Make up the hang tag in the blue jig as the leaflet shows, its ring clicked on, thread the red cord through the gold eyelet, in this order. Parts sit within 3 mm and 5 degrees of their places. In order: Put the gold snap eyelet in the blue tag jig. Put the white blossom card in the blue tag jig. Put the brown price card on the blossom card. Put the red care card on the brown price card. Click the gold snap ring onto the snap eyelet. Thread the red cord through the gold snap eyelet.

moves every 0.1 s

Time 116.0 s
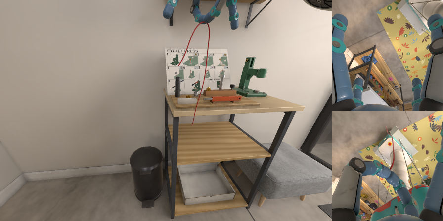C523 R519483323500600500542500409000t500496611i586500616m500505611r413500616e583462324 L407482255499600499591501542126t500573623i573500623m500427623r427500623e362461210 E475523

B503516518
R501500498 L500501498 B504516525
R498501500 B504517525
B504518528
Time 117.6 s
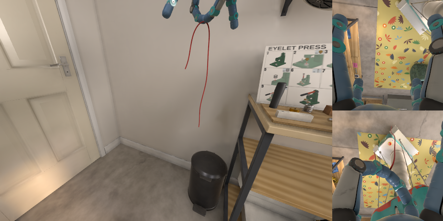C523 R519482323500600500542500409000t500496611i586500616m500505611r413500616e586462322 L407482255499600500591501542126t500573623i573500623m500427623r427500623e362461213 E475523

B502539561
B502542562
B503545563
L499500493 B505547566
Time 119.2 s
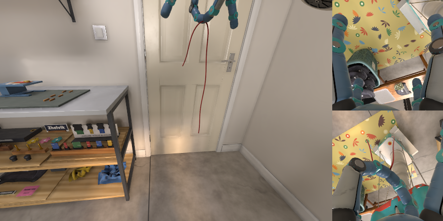C524 R519484322501600498542497409000t500496611i586500616m500505612r413500616e588462316 L407482254500600497590501543126t500573623i573500623m500427623r427500623e365460205 E475523

Rm500496497 B502559553
B502562563
B504564579
B507564569
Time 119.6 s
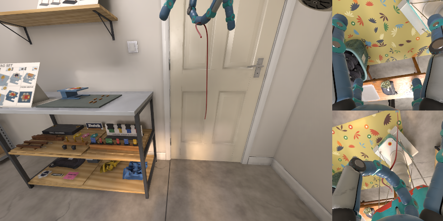C521 R517482325498600502542502409000t500496611i586500616m500505612r413500616e577464329 L405480256497600501591502542126t500573623i573500623m500427623r427500623e356463217 E475523

B508562568
B505561572
B502563573
B505568548
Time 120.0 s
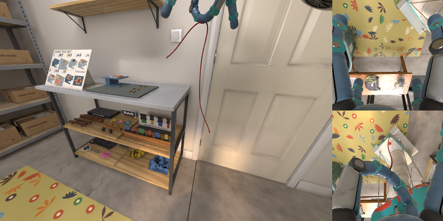C524 R519483322501600498542498409000t500496611i586500616m500505612r413500616e587462317 L407482254500600497591501542126t500573623i573500623m500427623r427500623e364461205 E475523

L516491475503501502500 B505573529
B504576528
R491506514 B504577527
B504574521
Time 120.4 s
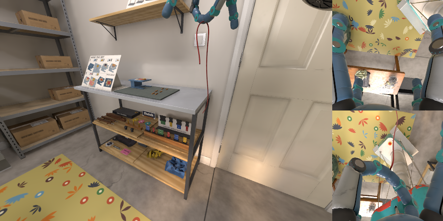C523 R519483323501600499542499409000t500496611i586500616m500505612r413500616e586462321 L407482255500600498591501542126t500573623i573500623m500427623r427500623e364461210 E475523

R505500498 B503574520
B502576513
B501578509
B501579510
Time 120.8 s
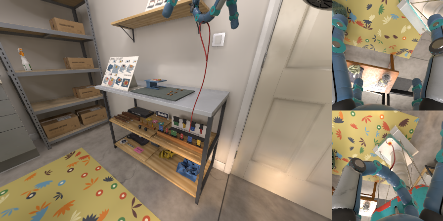C523 R519483323500600500542500409000t500496611i586500616m500505612r413500616e584462323 L407482255499600499591501542126t500573623i573500623m500427623r427500623e362461210 E475523

B501578507
B500579501
B500581495
B499581497
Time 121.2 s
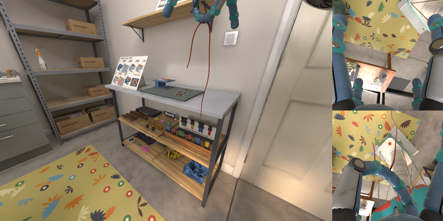C523 R519482323500600500542500409000t500496611i586500616m500505611r413500616e583462324 L407481255499600499591501542126t500573623i573500623m500427623r427500623e362461210 E475523

B498581492
B498582489
hold
hold
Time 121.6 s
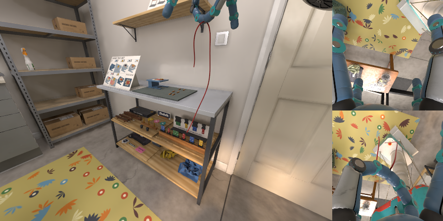C523 R519482323500600500542500409000t500496611i586500616m500505611r413500616e583462324 L407481255499600499591502542126t500573623i573500623m500427623r427500623e362461211 E475523

hold
hold
L501501502
hold
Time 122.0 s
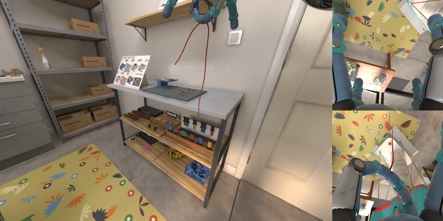C523 R519483323500600500542499409000t500495611i586500616m500505611r413500616e580462327 L407482255499600499591501542126t500573623i573500623m500427623r427500623e363461205 E475523

hold
hold
hold
B500500497
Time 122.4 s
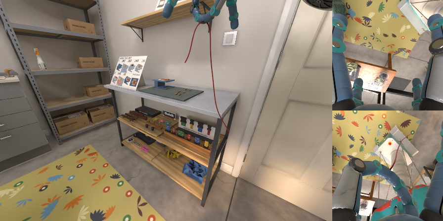C523 R519483323500600500542500409000t500495611i586500616m500505611r413500616e584463324 L407481255499600499591501542126t500573623i573500623m500427623r427500623e363461211 E475523

R503501500500501500500 L501501502500501500500
R511501498500502501500 L506500507500502500500
R499503502500500500500 L500501500500500500500
B502501508
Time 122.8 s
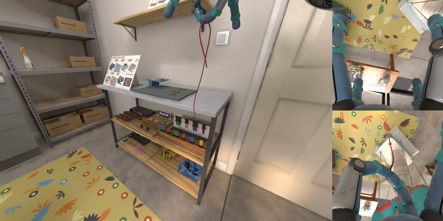C523 R519483323500600500541500409000t500495611i586500616m500505611r413500616e584463324 L407482255499600499591501542126t500573623i573500623m500427623r427500623e363461210 E475523

B509501525
R500502502 B515502542
L498502502 B519502550
L498501499500499500500 B520503549
